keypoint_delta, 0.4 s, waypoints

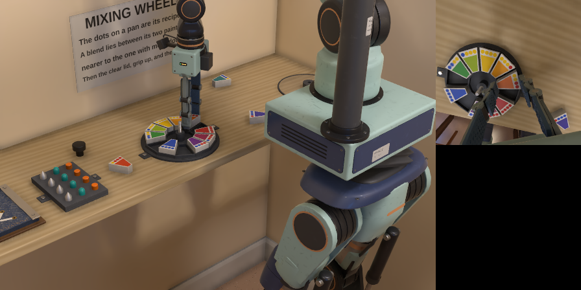R -62 811 1537, -1 100 0, 33 0 95, 46. Base. Camera 861, 0 51 86, 100 -1 0

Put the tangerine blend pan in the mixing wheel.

R500508500503500508497500492 B500500500
